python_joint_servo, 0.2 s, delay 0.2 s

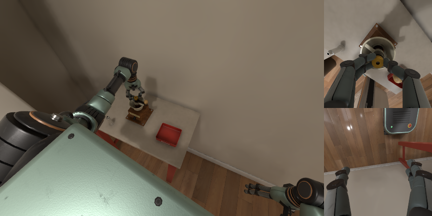R joints -9 21 116 22 -106 -80, 365 -311 169, 0 0 -100, 0 100 0, 126, tips 0 -75 146, 12 74 147, -12 74 147. L joints 21 33 76 31 -99 127, 507 471 194, 0 0 -100, 70 -71 0, 16, tips 0 19 144, 12 -12 145, -12 -16 146. Torso joints 916. Base. Head 32 54. Camera 117 40 848, 50 31 -81, 52 -85 0
right.servo_j([-0.153, 0.368, 2.030, 0.379, -1.845, -1.404])
right.gripper.move(0.126)
right.move_thumb(0.000, -0.075, 0.146)
right.move_index(0.012, 0.074, 0.147)
right.move_middle(-0.012, 0.074, 0.147)
left.servo_j([0.365, 0.578, 1.331, 0.541, -1.731, 2.220])
left.gripper.move(0.016)
left.move_thumb(0.000, 0.019, 0.144)
left.move_index(0.012, -0.012, 0.145)
left.move_middle(-0.012, -0.016, 0.146)
torso.move(0.916)
base.move(0.000, 0.000, 0.000)
head.move(0.550, 0.940)

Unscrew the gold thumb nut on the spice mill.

right.servo_j([-0.153, 0.370, 2.028, 0.382, -1.843, -1.404])
left.servo_j([0.363, 0.577, 1.336, 0.542, -1.736, 2.935])
left.gripper.move(0.001)
left.move_thumb(0.000, -0.011, 0.129)
left.move_index(0.012, 0.006, 0.136)
left.move_middle(-0.012, 0.008, 0.135)
head.move(0.549, 0.940)
